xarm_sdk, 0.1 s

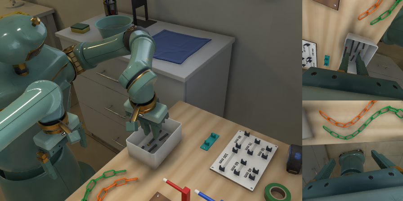R 461 -112 864, 0 0 -100, 0 -100 0, 110. L 623 67 870, 0 17 -98, -100 7 1, 22. Camera 924 -395 1402, -43 68 -60, 87 49 -7
right.set_servo_cartesian([461.4, -112.3, 864.3, -180.0, 0.0, 0.0])
right.set_gripper_position(850)
left.set_servo_cartesian([623.0, 67.4, 870.1, 179.4, 9.9, -94.1])
left.set_gripper_position(167)

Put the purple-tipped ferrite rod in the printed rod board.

right.set_servo_cartesian([461.4, -112.3, 864.1, -180.0, 0.0, 0.0])
left.set_servo_cartesian([623.5, 61.2, 863.5, 179.4, 9.9, -94.3])
left.set_gripper_position(69)
